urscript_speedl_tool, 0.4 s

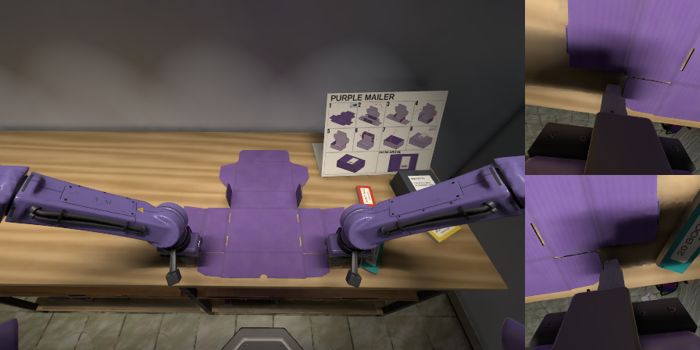R 211 639 221, 0 100 0, 100 0 -1, 0. L -206 639 225, 0 100 1, 100 0 -2, 0. Base. Head 0 50. Camera 664, 0 77 64, 100 0 0

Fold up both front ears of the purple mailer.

speedl(in_tool([0.001, -0.008, 0.023, 0.00, 0.00, 0.00]), a=5) # right
rq_move(255) # right
speedl(in_tool([-0.006, 0.010, 0.023, 0.00, 0.00, -0.02]), a=5) # left
rq_move(255) # left
set_base([0.000, 0.000, 0.000])
set_head([0.00, 0.00])
